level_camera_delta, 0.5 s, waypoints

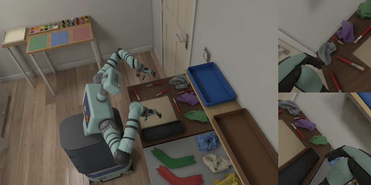R -27 1271 839, 0 100 0, 96 0 29, 81, tips 13 -10 103, 18 89 104, 3 90 105. L -43 1334 1269, 0 100 0, -96 0 -29, 81, tips 13 10 103, 18 -89 104, 3 -89 105. Base. Camera 2262, -7 76 64, 100 9 0

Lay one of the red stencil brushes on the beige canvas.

R500500501500500500500 L500500501500500500500 B500500463
